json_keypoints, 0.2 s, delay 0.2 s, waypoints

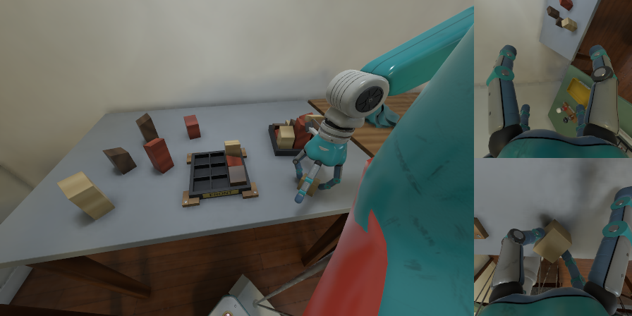R 178 -378 34, -2 13 -99, -100 -10 0, 40, tips 0 -26 124, 96 0 109, 0 27 124, -96 0 108. L 264 404 393, 65 -55 -52, -75 -55 -36, 126, tips 0 73 123, 73 0 123, 0 -73 123, -73 0 123. Base. Head -46 43. Camera 133 -59 353, 51 -52 -68, -72 -70 0
{"right": {"points": [180.2, -393.3, 153.3, 208.3, -375.1, 34.2, 148.6, -381.0, 34.4], "thumb": [0.0, -26.2, 123.7], "index": [95.7, 0.0, 108.9], "middle": [0.0, 27.2, 123.7], "ring": [-96.2, 0.0, 108.4]}, "left": {"points": [185.3, 469.7, 455.4, 208.9, 363.4, 366.5, 318.7, 443.7, 419.8], "thumb": [0.0, 72.7, 123.1], "index": [72.8, 0.0, 123.1], "middle": [0.0, -72.8, 123.1], "ring": [-72.8, 0.0, 123.1]}, "base": [0.0, 0.0, 0.000], "head": [-0.799, 0.749]}

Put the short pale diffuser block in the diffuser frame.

{"right": {"points": [180.0, -394.1, 152.9, 198.3, -377.2, 33.8, 157.7, -380.8, 34.0], "thumb": [0.0, -1.7, 111.2], "index": [90.7, 0.0, 112.9], "middle": [0.0, -6.6, 104.7], "ring": [-91.1, 0.0, 112.5]}, "left": {"points": [185.1, 469.6, 454.7, 209.6, 363.6, 365.8, 318.8, 444.7, 419.3]}, "head": [-0.790, 0.754]}
